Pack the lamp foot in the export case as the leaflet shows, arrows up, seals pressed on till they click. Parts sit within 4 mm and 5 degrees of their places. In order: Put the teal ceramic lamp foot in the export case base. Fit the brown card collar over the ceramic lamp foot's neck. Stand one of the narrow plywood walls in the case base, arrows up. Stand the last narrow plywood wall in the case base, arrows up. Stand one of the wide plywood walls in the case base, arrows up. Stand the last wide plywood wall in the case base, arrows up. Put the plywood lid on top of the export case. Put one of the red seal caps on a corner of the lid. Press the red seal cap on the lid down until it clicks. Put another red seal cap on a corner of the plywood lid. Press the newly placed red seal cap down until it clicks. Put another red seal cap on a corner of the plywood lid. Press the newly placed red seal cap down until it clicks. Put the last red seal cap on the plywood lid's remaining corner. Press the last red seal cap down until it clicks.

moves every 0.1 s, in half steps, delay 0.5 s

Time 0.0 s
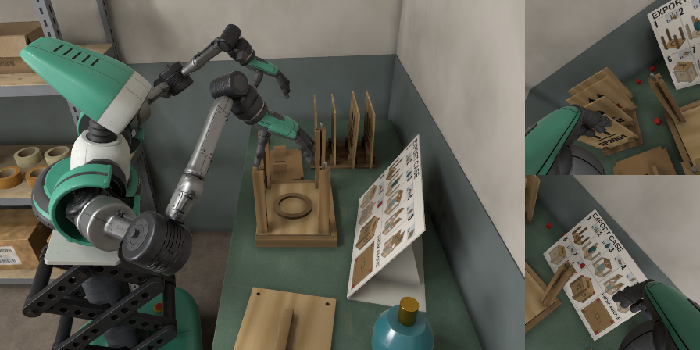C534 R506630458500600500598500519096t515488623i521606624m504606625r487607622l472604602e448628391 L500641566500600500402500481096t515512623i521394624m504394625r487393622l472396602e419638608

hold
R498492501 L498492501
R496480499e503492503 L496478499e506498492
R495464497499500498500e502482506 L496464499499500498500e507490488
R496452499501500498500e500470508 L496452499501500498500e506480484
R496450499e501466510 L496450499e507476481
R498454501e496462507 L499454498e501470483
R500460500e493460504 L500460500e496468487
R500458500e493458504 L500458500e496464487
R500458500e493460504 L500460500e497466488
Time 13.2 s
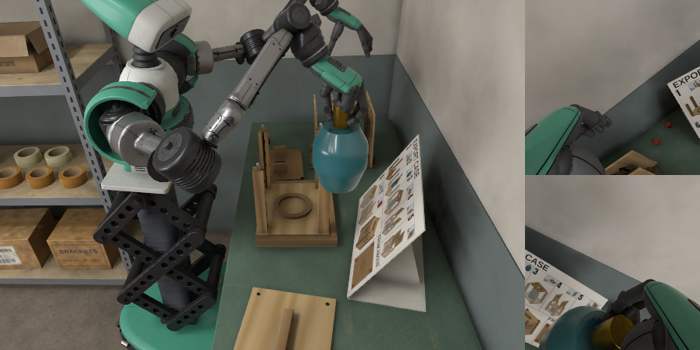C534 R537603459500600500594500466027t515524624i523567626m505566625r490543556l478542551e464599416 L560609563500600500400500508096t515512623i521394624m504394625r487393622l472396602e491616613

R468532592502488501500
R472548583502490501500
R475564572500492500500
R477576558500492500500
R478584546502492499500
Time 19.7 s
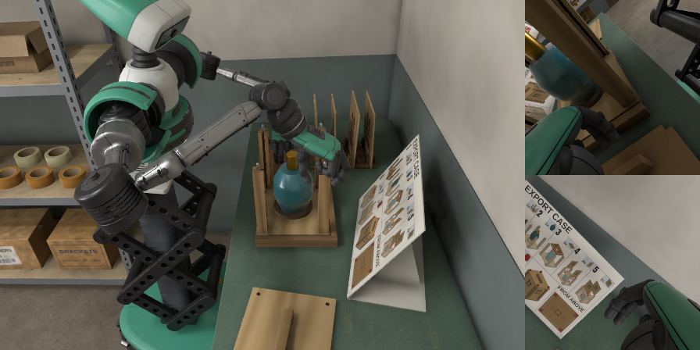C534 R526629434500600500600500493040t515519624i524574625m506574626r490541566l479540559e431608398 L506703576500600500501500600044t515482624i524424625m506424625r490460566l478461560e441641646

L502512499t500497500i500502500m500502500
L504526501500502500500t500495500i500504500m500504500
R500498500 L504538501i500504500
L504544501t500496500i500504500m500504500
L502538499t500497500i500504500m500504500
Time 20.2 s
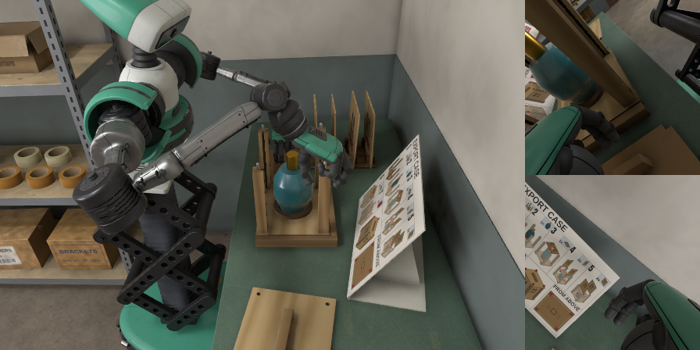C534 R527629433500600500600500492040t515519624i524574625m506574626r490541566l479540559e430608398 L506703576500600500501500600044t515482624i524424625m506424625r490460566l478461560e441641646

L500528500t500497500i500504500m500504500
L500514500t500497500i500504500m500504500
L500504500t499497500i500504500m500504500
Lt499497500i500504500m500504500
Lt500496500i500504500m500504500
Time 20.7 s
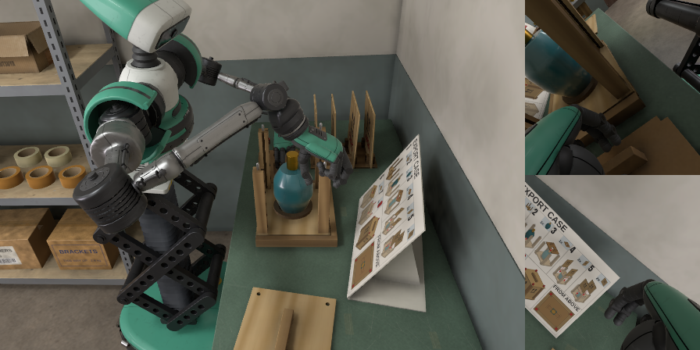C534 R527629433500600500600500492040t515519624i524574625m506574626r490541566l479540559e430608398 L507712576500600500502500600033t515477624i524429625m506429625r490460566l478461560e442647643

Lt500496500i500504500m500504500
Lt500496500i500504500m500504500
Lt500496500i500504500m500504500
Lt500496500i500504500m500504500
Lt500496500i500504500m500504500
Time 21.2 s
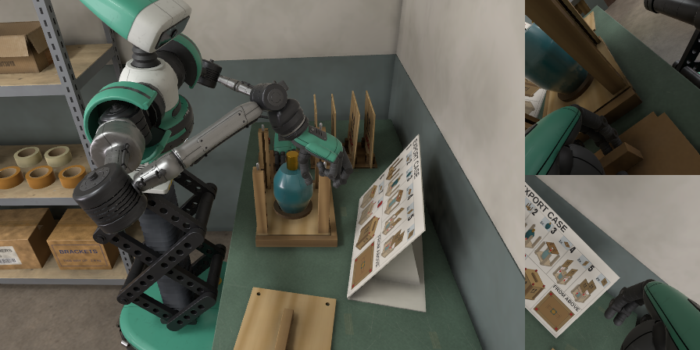C534 R527629433500600500600500492040t515519624i524574625m506574626r490541566l479540559e430608398 L507714576500600500502500600022t515472624i524436625m506435625r490460566l478461560e442648643

Lt500496500i500504500m500504500
Lt500501500i500499500m500502500
Lt501492497i499503498m500503498r500500499l501500499
Lt502482494i498507497m500506497r500500497l501500497
Lt503475490i498511496m500509495
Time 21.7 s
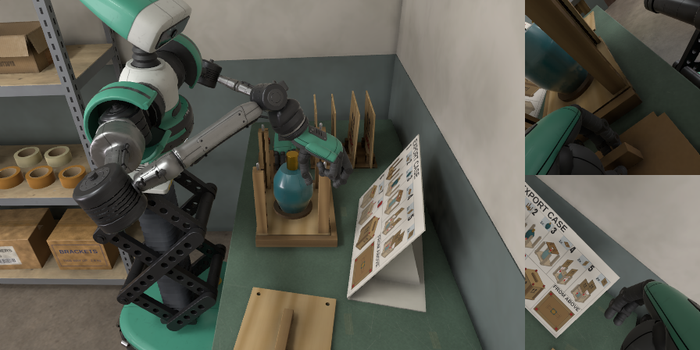C534 R527629433500600500600500492040t515519624i524574625m506574626r490541566l479540559e430608398 L507714576500600500502500600011t515467624i524441625m506441625r490460566l478461560e442647643

L500496500t502478491m499510495r500500497
L499478498i498512496r500500497l500500498
L499456498l500500498
L500430494r500500497l501500498
L501410489r500500497l501499498
L502400485
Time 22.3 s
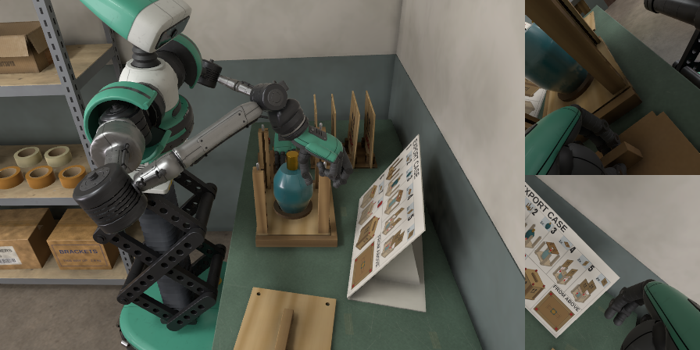C534 R527629433500600500600500492040t515519624i524574625m506574626r490541566l479540559e430608398 L507714576500600500502500600007t516464624i523442625m506442625r490460563l479461557e442647643

L501398483502502501500r500499497l500500498
L500398485l500500498
L500398485
L500398485e525482499
Re498494501 L501398483r499499499l500499499e531488493
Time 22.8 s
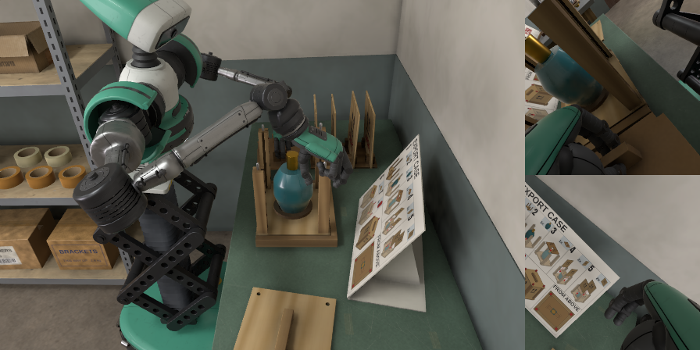C534 R526629433500600500600500492040t515519624i524574625m506574626r490541566l479540559e430608398 L507694574501600500502500600007t515464624i523443625m505443624r490460559l479460554e443640646

L501400483500502500500e537498485
L503400480e545498481
L502402472t502479492r500498499l500499499
L504406462501502502500
R500500500 L504414447
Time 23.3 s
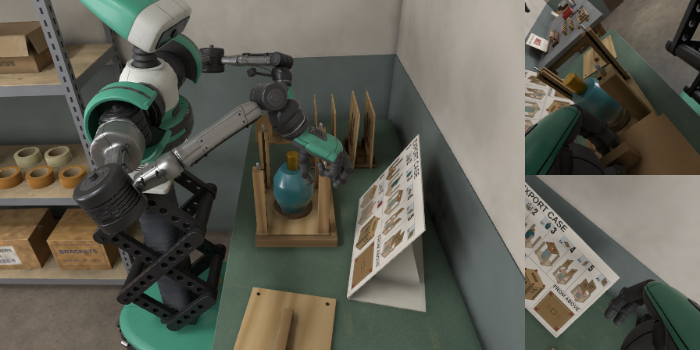C534 R526629433500600500600500492040t515519624i524574625m506574626r490541566l479540559e430607398 L508666569500600501503499600007t515464624i523443625m505443624r490459557l479459552e449636646

L504426432
L506448417
L507468407
L507488400500502500500
L508502398
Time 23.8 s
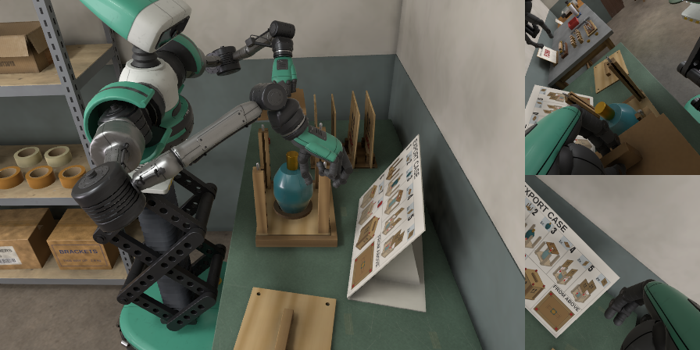C534 R526629433500600500600500492040t515519624i524574625m506574626r490541566l479540559e430607398 L508640560500600501505499600007t515464624i523443625m505443624r490457556l478458551e466635637

L508510398
L507518400
L507528402
L509536406
L506544413499502498500
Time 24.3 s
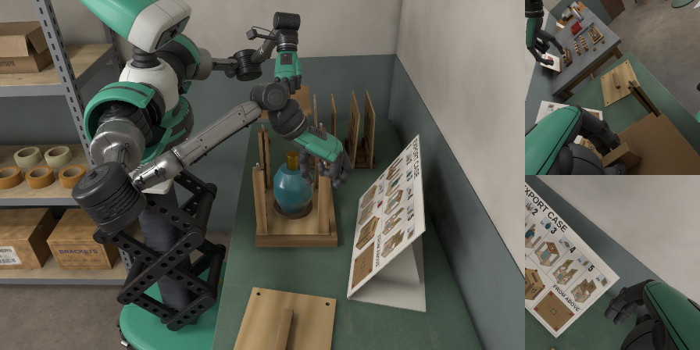C534 R527629433500600500600500492040t515519624i524574625m506574626r490541566l479540559e430607398 L510633535499600502506498600007t515465624i523443625m505443624r490457556l478458550e485634617

L505550424
L503548453
L501544483
L502526499
L501508504t501478492
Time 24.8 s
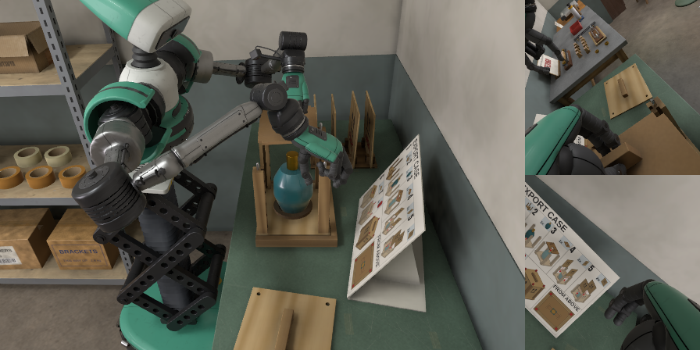C534 R527629433500600500600500492040t515519624i524574625m506574626r490541566l479540559e430607398 L512641509499600503507497600007t515465624i523443625m505443624r490457556l478458550e493635598

hold
hold
L502506499499500502500
L504512501500500506500
L505516503
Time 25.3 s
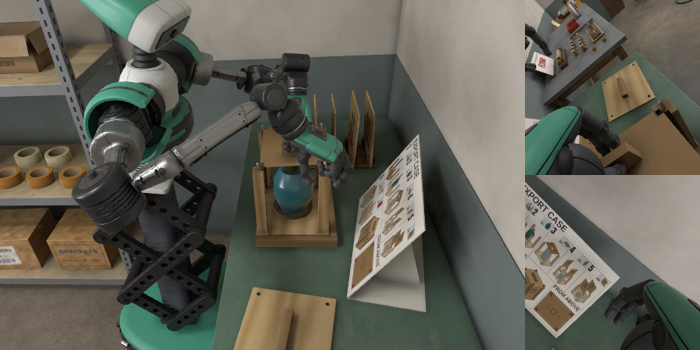C534 R527629433500600500600500492040t515519624i524574625m506574626r490541566l479540559e430607398 L513649502500600502507498600007t515465624i523443625m505443624r490457556l478458550e492639595

L502520501
L500530500e494506508
L498538501
L498546501
L500552500
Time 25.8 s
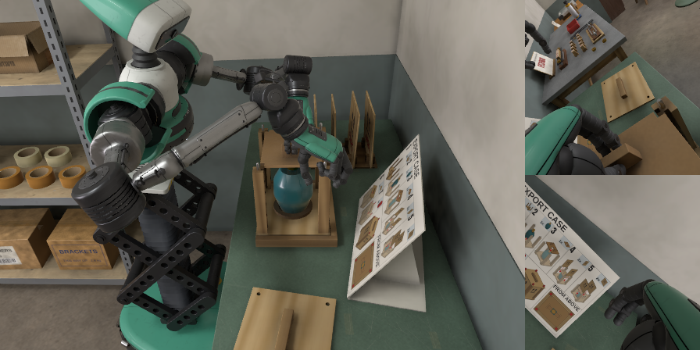C534 R527629433500600500600500492040t515519624i524574625m506574626r490541566l479540559e430607398 L513651502497600502507498600007t514465624i523443625m505443624r490457556l478458550e491640595

L500546500
L500536500
L500526500
L498518501
L498508501
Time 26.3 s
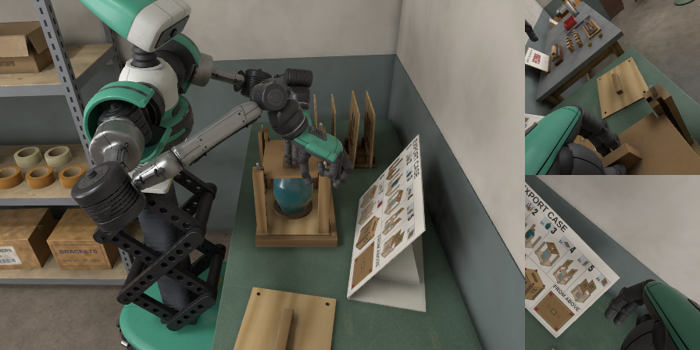C534 R527629433500600500600500492040t515519624i524574625m506574626r490541566l479540559e430607398 L513663502497600502507498600007t514465624i523443625m505443624r490457556l478458550e489644597

hold
L501502502
hold
Lt501483494i499509497m500507497
L501500502t500494498i500503499m500502499
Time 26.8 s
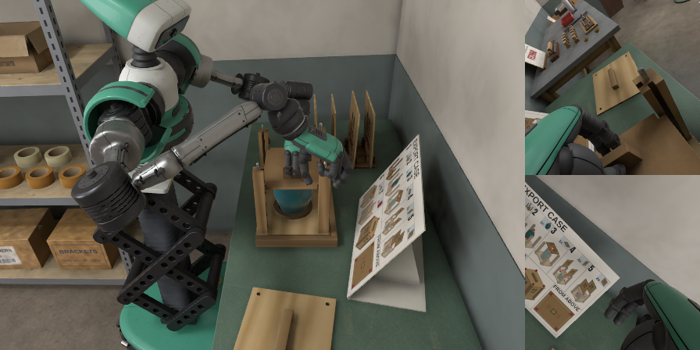C534 R526629433500600500600500492040t515519624i524574625m506574626r490541566l479540559e430607398 L513669502497600502507498600006t514464624i523443625m505443624r490457556l478458550e487647598

L501498502t500501500i500499500m500499500
L501496502t500502500
L500492500t500502500i499498500m500499500
L500474500t500502500i500498500m500498500
L501456504500498500500t500505500i500494500m500494500r500501501l500501501
L507446531500486500500t500508500i500492500m500492500r500501502l501503503
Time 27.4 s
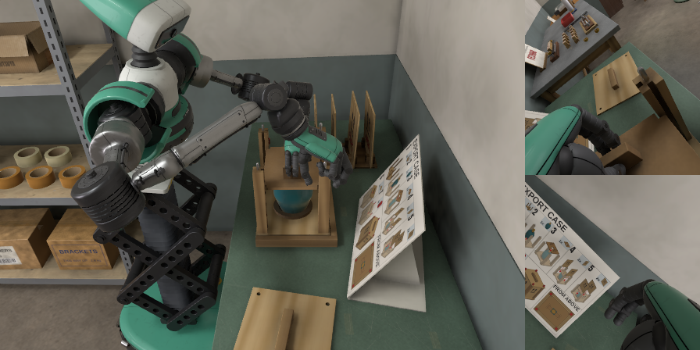C534 R526629433500600500600500492040t515519624i524574625m506574626r490541566l479540559e430607398 L513669502497600502507498600008t514465624i523442625m505442625r490457556l478458550e487647598

L516446562499472498500t501506500i500493500m501493500r500502506l500501504
L522460585499462498500i501496500r500501504l501502504
L526474599499458498500r500501506l500501505
L528482604499458498500r500501505
L525488603499460498500l500500504
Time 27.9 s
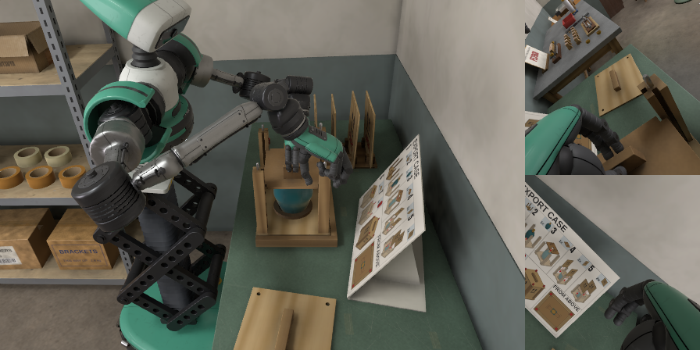C534 R527629433500600500600500492040t515519624i524574625m506574626r490541566l479540559e430607398 L514662503497600502505498600017t514470624i523438625m505437625r490457556l478459551e488644600

L527490602499458498500l501500502
L527492602499452498500r500500501
L528496604499450498500
L528498604499450496500
L527498602499450496500
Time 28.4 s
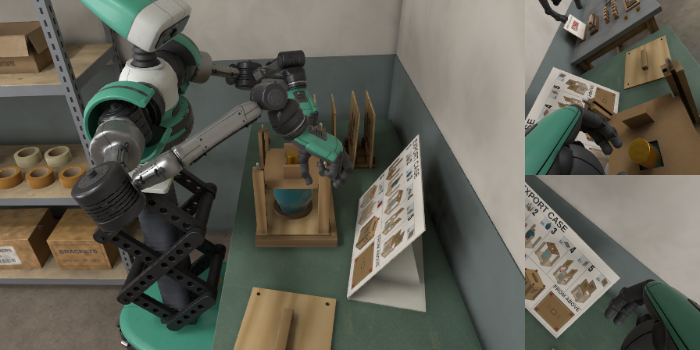C534 R527629433500600500600500492040t515519624i524574625m506574626r490541566l479540559e430607398 L521653529499600500469500595027t515475624i524432625m506432625r490460564l478461558e478641622

L527498602499450498500e440458552
L527500602501448498500
L527502602501448498500
L526504599499452496500
L525508597499458496500
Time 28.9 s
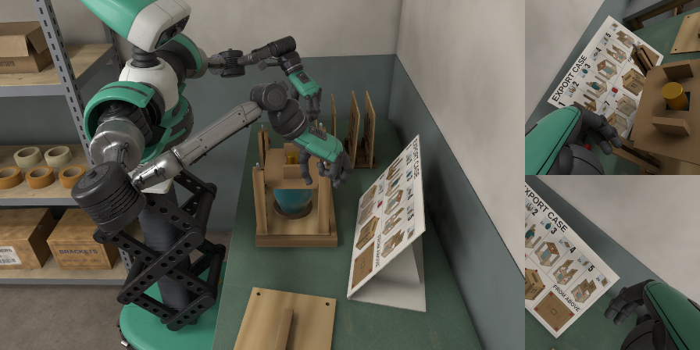C534 R527629433500600500600500492040t515519624i524574625m506574626r490541566l479540559e430607398 L528652557502600498430503571028t515475624i524432625m506432625r490460566l479461559e461635640

L525514597499460498500
L527520594499464498500
L520524569499472498500
L509524539501482498500
L502516516
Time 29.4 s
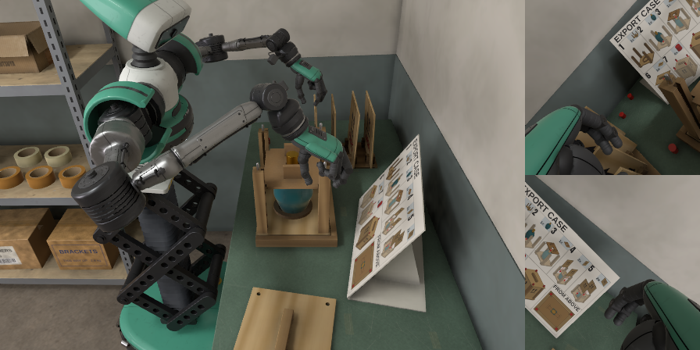C534 R527629433500600500600500492040t515519624i524574625m506574626r490541566l479540559e430607398 L536653585505600498405506531028t515475624i524432625m506432625r490460566l479461559e446622650

hold
L500500500
hold
L500502500t500498500i500503500m500502500
L502512501t500495500i500505500m500504500
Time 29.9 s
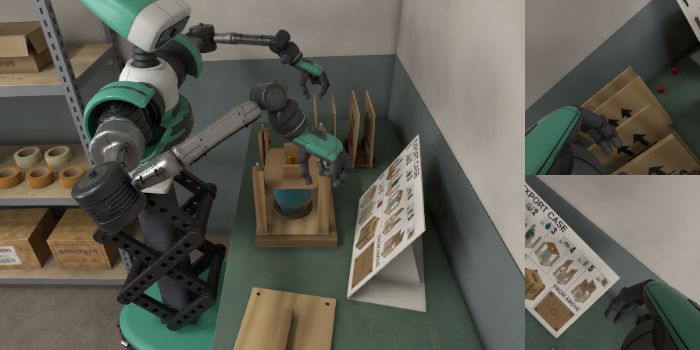C534 R527629433500600500600500492040t515519624i524574625m506574626r490541566l479540559e430607398 L540659603507600499400507506028t515475624i524432625m506432625r490460566l479461559e441616652

L504524501i500505500
L504536501500502500500t500496500i500505500m500504500
L502542501t500496500i500505500m500504500
L501538502i500505500m500504500
L500528500t500496500i500505500m500504500
L500514500t500496500i500505500m500504500
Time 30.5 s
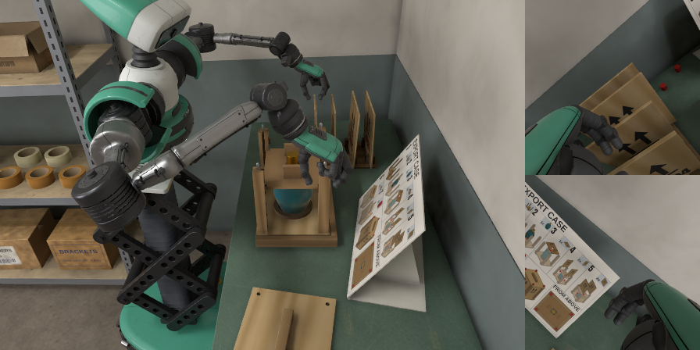C534 R526629433500600500600500492040t515519624i524574625m506574626r490541566l479540559e430607398 L541661604507600500400507506022t515472624i524436625m506434625r490460566l479461559e441617652

Lt500496500i500506500m500504500
Lt500496500i500506500m500504500
Lt499500500i500502499m500504500
Lm500504500
L500500500i499500499m500504500
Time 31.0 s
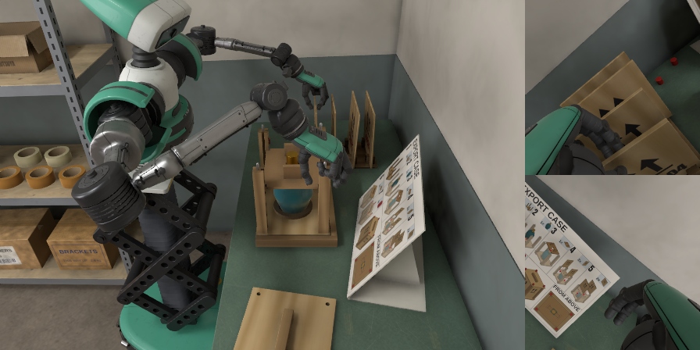C534 R527629433500600500600500492040t515519624i524574625m506574626r490541566l479540559e430607398 L541670604507600500400507507010t515466624i524443626m506440625r490460566l479461559e441619652

Lt500495499i499503500m500500499
Lt501489497i498506499m500502498r500500498l500500499
Lt502484495i498508497m500504497r500500497l500500497
Lt502485495i498509497m499506498l501500497
L500496500m499506498r500500497
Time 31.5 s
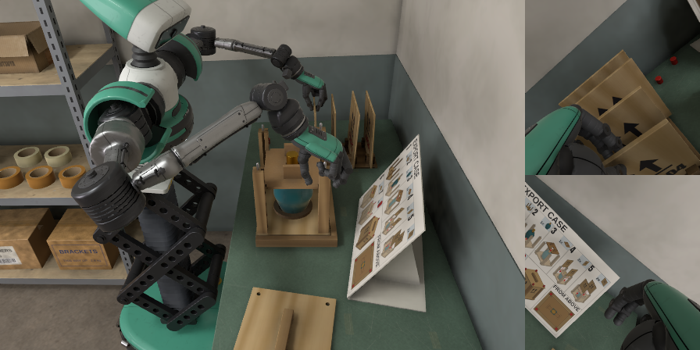C534 R526629433500600500600500492040t515519624i524574625m506574626r490541566l479540559e430607398 L541670604507600500400507507004t515466625i524446625m506446625r490460566l479461559e441619652

L500478500r500500497l501499497
L499454496500502500500i498509496m500505497
L491432476500512500500r500500497l500500498
L484418452501520498500r500500497l500500498
L479416435503528495500
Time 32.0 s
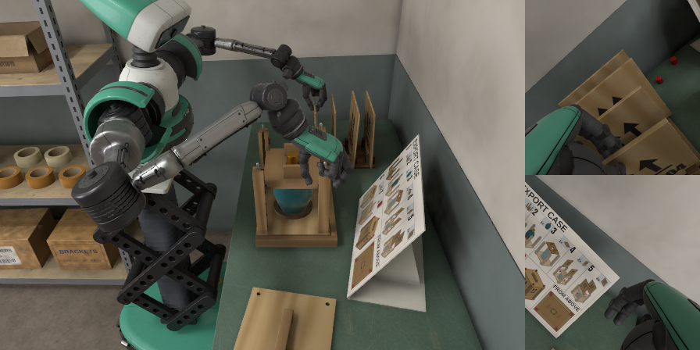C534 R527629433500600500600500492040t515519624i524574625m506574626r490541566l479540559e430607398 L541670604507600500400507507001t515463624i524447626m506447625r490460563l479461557e441619652

L476422430503532497500
L475424428503532497500t502485495i497507497r499499498l500499499
L477422426503532495500
L477424426503532495500e556522476
L477424426503532497500i498508497r500498499l500499499
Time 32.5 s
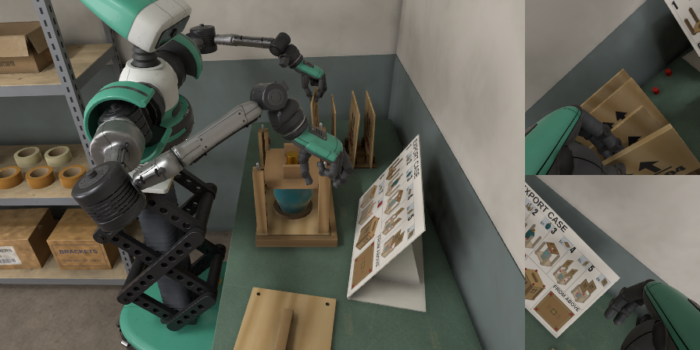C534 R526629433500600500600500492040t515519624i524574625m506574626r490541566l479540559e430607398 L539655597508600500402508517001t515464624i525448625m506446625r491460559l479460553e443619651

L477424427501532498500
L477422427501532496500
L475424428503532495500
L475424426503534497500
L476426424503534497500
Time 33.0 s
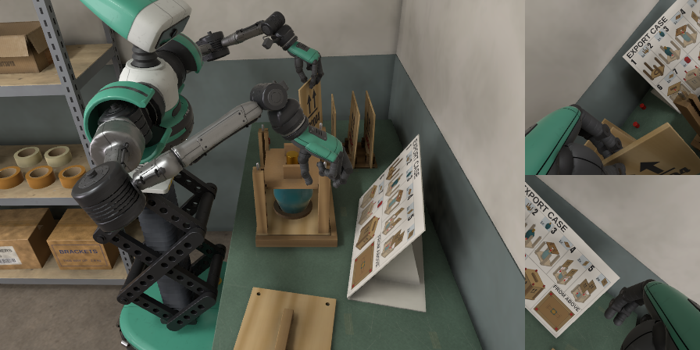C534 R527629433500600500600500492040t515519624i524574625m506574626r490541566l479540559e430607398 L533634577513599500412511547001t514463624i523448625m506446625r490459557l479459552e457625645

L476428422503532495500
L473436418501534496500
L471446413501536496500
L470456409503536495500
L469466405503536495500
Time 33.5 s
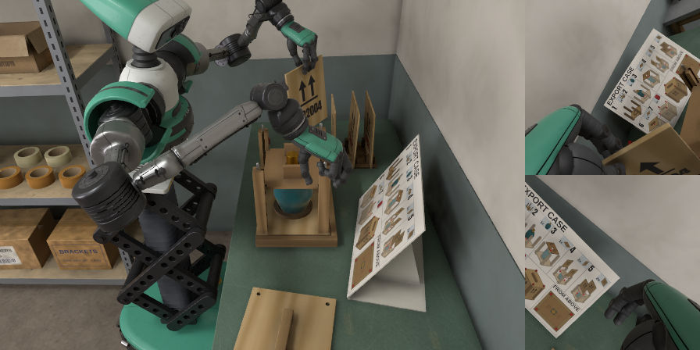C534 R527629433500600500600500492040t515519624i524574625m506574626r490541566l479540559e430607398 L527613557516599499431512572001t514463624i524448626m507446625r490457556l478459551e477623631

L468480401503536495500
L467494399502536493500t504486495
L467506399500534494500e521488434
L468514401501532496500
L468518403501532496500
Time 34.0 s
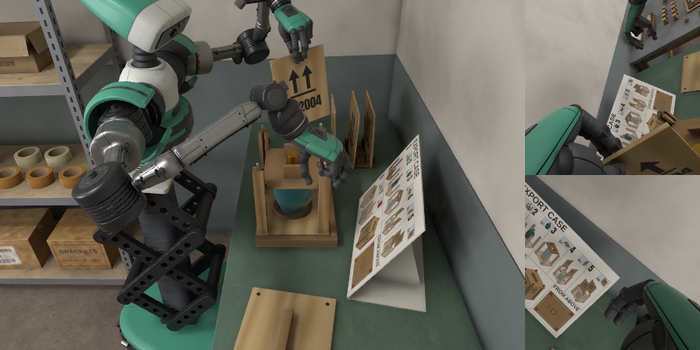C534 R527629433500600500600500492040t515519624i524574625m506574626r490541566l479540559e430607398 L519598533520598496459512591001t514463624i524448626m507446625r490457556l478459551e492614611

L469522407501530496500
L477518426501524496500
L484512451501516498500e502490470
L491504477499508498500e500488492
hold
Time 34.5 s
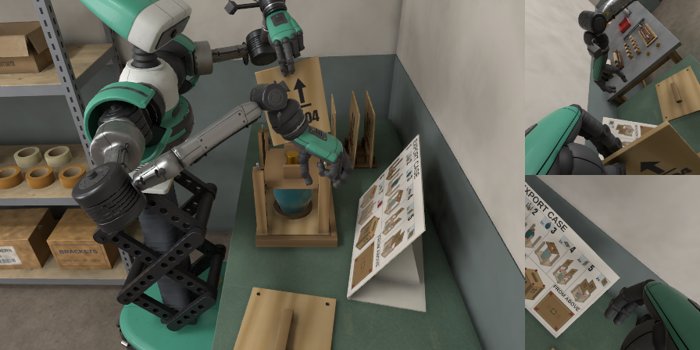C534 R527629433500600500600500492040t515519624i524574625m506574626r490541566l479540559e430607398 L510599505522597492491510599001t515463624i524448626m507446625r490457556l478459551e498611592

hold
L501500502
L500500500500498500500
L492510502499490498500
L487518504500484494500
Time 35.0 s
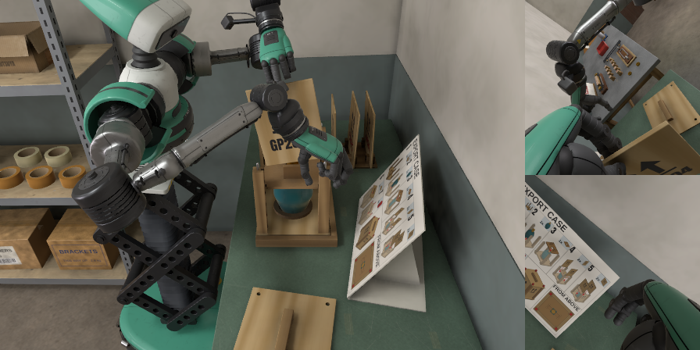C534 R527629433500600500600500492040t515519624i524574625m506574626r490541566l479540559e430607398 L506602490523597490508509599001t515463624i524448626m507446625r490457556l478459551e498610584

L488520503
L494518502501496498500
L498518501
L496516499500500500500
L492510502499500502500
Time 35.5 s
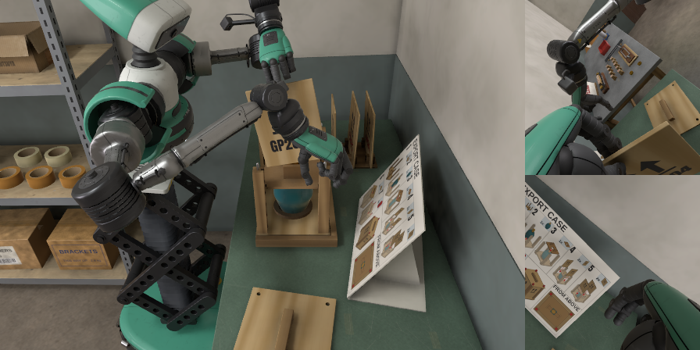C534 R527629433500600500600500492040t515519624i524574625m506574626r490541566l479540559e430607398 L505604490525596491503509600001t515463624i524448626m507446625r490457556l478459551e498610586

L491502507499500504500
L495498512501500504500
L498498515
L499500517501500502500
L502500516501500504500
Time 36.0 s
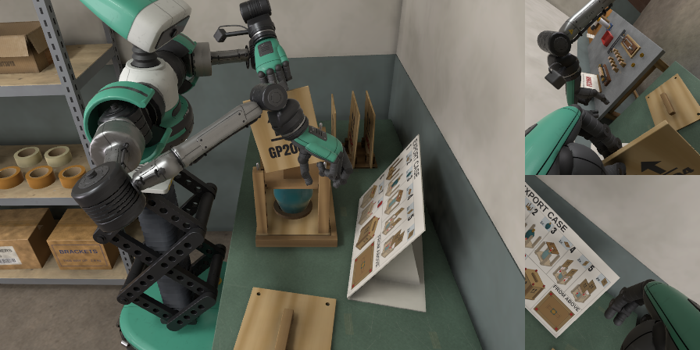C534 R527629433500600500600500492040t515519624i524574625m506574626r490541566l479540559e430607398 L504609491527596492500509600001t515463624i524448626m507446625r490457556l478459551e498613587

L508502500500500508500
L514504484501500512500
L519506480502502514500
L518506484499502513500
L510504493500500508500t502486496i498509496
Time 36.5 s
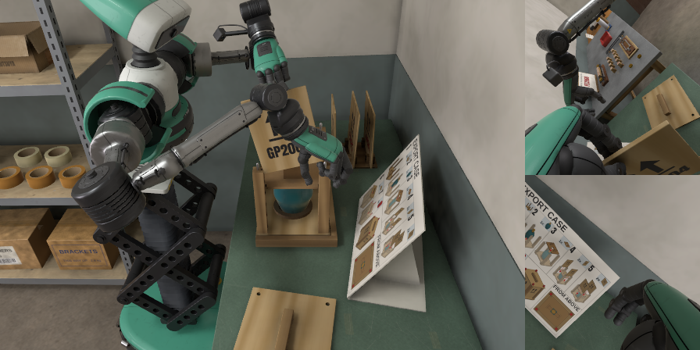C534 R527629433500600500600500492040t515519624i524574625m506574626r490541566l479540559e430607398 L503609494524597492500508600001t515463624i524448626m507446625r490457556l478459551e498614590

L504498499
hold
L498498501
hold
L500502500500498500500
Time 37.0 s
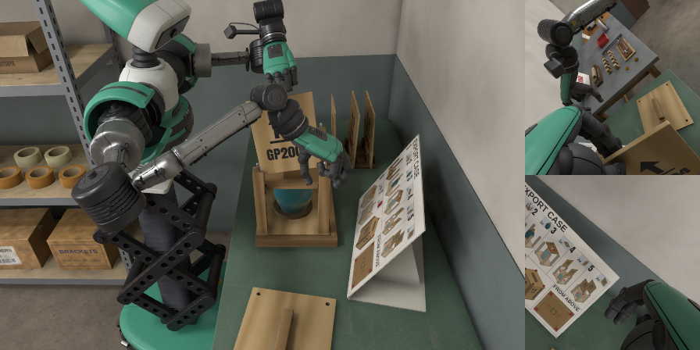C534 R527629433500600500600500492040t515519624i524574625m506574626r490541566l479540559e430607398 L506611491513599493500508600001t515463624i524448626m506446625r490457556l478459551e498615586

L499502502500496500500
L499504502
L501506502
L500506500
L500506500
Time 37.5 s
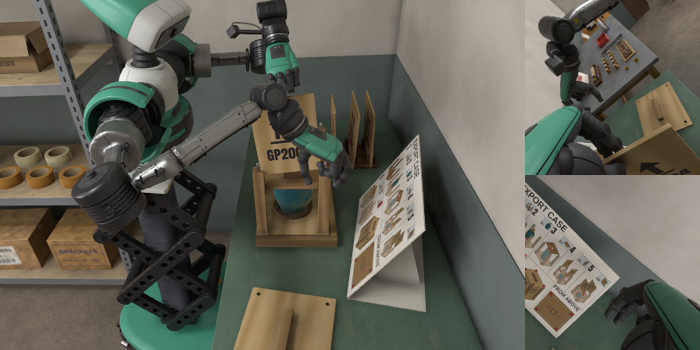C534 R527629433500600500600500492040t515519624i524574625m506574626r490541566l479540559e430607398 L507611491512599493499507600001t515463625i525448625m507446625r490457556l478459551e498615586

hold
hold
hold
L514508498500500506500
L526518495499498511500t504486495m499505498
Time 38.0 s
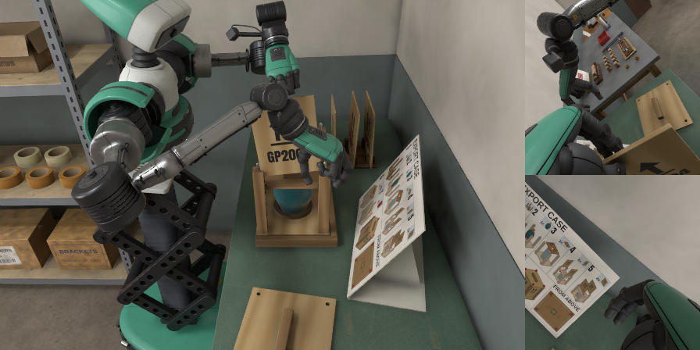C534 R527629433500600500600500492040t515519624i524574625m506574626r490541566l479540559e430607398 L507613491513599493498507600001t515463625i525448625m507446625r490457556l478459551e498616587

L527534494499498513500
L524550495499500511500
L512574497
L502592499
L498600501e487552529
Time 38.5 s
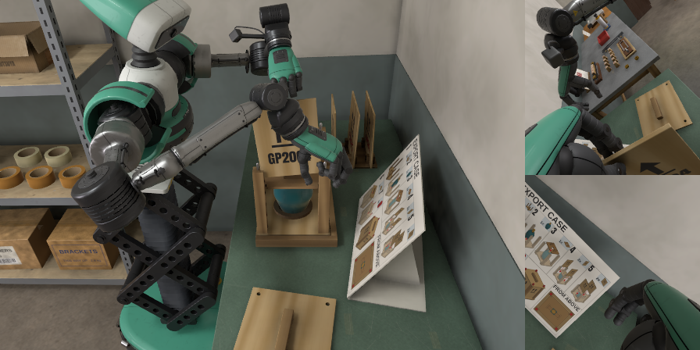C534 R526629433500600500600500492040t515519624i524574625m506574626r490541566l479540559e430607398 L509615491508599493497507600001t515463625i525448625m506446625r490457556l478459551e498618586

L498604501
L500606500
L500600500
L498582501
L498564501
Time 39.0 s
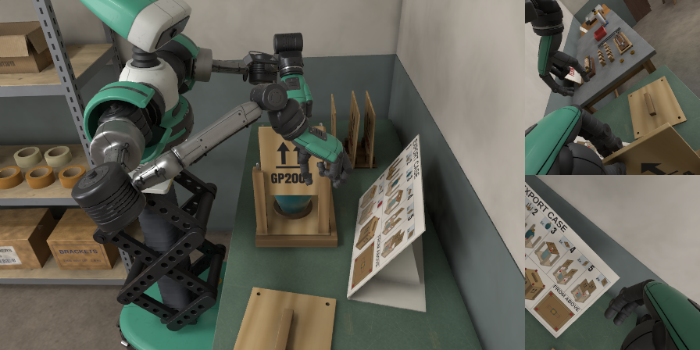C534 R526629433500600500600500492040t515519624i524574625m506574626r490541566l479540559e430607398 L512636490504600492496508600001t515463624i525448625m506446625r490457556l478459551e496630590

L499546498
L500532500
L500516500
hold
hold
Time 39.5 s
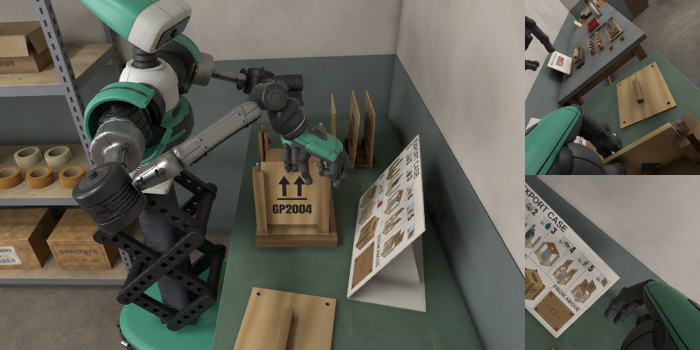C534 R527629433500600500600500492040t515519624i524574625m506574626r490541566l479540559e430607398 L512661490504600492496508600001t516464625i525448625m506446625r490457556l478459551e491642595

hold
L500506500t501492498i498504499m500503499
L500504500t500499500i500500501m500500501
L500502500t500501500i500499500m500499500
L500496500t500502499i500499499m500498499
L500478500t500502500i500498499m500498499
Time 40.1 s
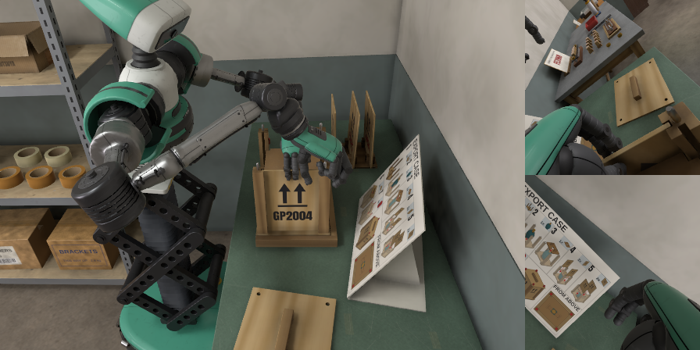C534 R526629433500600500600500492040t515519624i524574625m506574626r490541566l479540559e430607398 L512664490504600492496508600001t516464625i524449625m506446625r490457556l478459551e490644595

L501458504500498500500t500502500i500497500m500497500
L510446528500490500500t500507500i500489500m500491501r500500503l500500502
L522446554500480500500t500509499i500486500m500489500r500501504l500501503
L530458577500472500500t500506500m500491500r500502507l501502506
L536470590501466502500t500503500
L537476593501464502500r500500503l500500503e475482574
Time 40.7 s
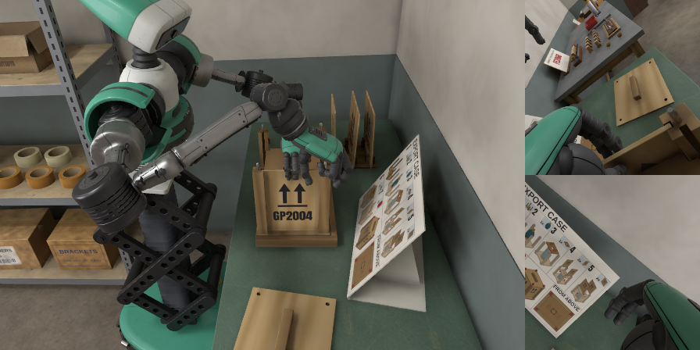C534 R527629433500600500600500492040t515519624i524574625m506574626r490541566l479540559e430607398 L512662490504600492496508600007t515467625i524446625m506444625r490457556l478459551e491642595

L537478593500466500500i499499500r500500502l500500502
L537482593500466500500r500500502l500500502
L537488593501466502500
L537490593501466502500r500500502
L539494593501466502500
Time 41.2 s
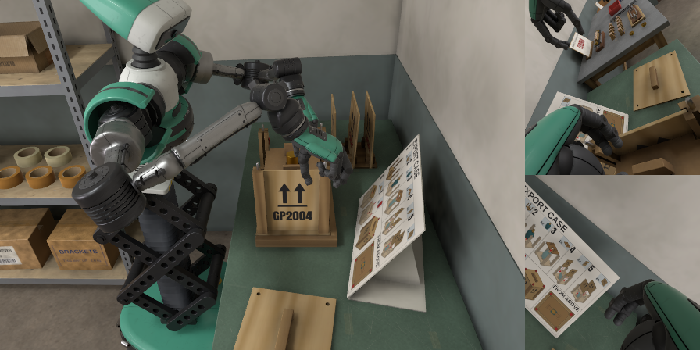C534 R527629433500600500600500492040t515519624i524574625m506574626r490541566l479540559e430607398 L520650508505600493472508596027t515475624i524432625m506432625r490459563l479461557e487637611

L537500593501464502500
L538506595500462500500
L538510595500462500500
L537512593500464500500
L539516593502464501500
